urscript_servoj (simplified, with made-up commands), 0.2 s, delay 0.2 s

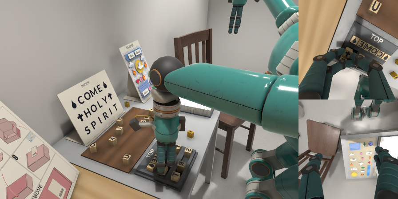R joints 154 90 -77 127 134 -104 -14, 327 -216 1043, 0 0 -100, 0 100 0, 126, tips 0 -75 146, 12 74 147, -12 74 147. L joints 141 127 -112 121 -86 88 -44, 359 487 831, 0 6 -100, 43 -90 -5, 0, tips 0 13 146, 12 -16 148, -12 9 131. Torso joints 330. Base. Camera 195 842 1223, 43 -77 -47, -88 -47 -4
right: servoj([2.6928, 1.5759, -1.3400, 2.2123, 2.3317, -1.8170, -0.2525])
right: rq_move(0)
right: set_thumb([0.000, -0.075, 0.146])
right: set_index([0.012, 0.074, 0.147])
right: set_middle([-0.012, 0.074, 0.147])
left: servoj([2.4628, 2.2188, -1.9603, 2.1132, -1.5087, 1.5282, -0.7607])
left: rq_move(255)
left: set_thumb([0.000, 0.013, 0.146])
left: set_index([0.012, -0.016, 0.148])
left: set_middle([-0.012, 0.009, 0.131])
set_torso([0.330])
set_base([0.000, 0.000, 0.0000])

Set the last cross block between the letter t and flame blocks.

left: servoj([2.4342, 2.2087, -1.9897, 2.1227, -1.5340, 1.4726, -0.7332])
left: set_thumb([0.000, 0.006, 0.143])
left: set_index([0.012, -0.010, 0.146])
left: set_middle([-0.012, 0.011, 0.130])
